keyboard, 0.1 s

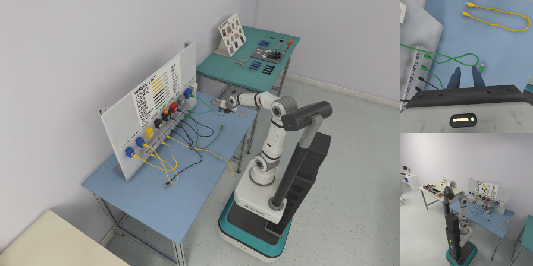R 155 1087 1252, -29 83 48, 94 34 -2, 27. Base. Camera 1254, 0 72 69, 100 0 0

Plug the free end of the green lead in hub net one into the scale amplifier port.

> d1 f11 s2 e2 l3
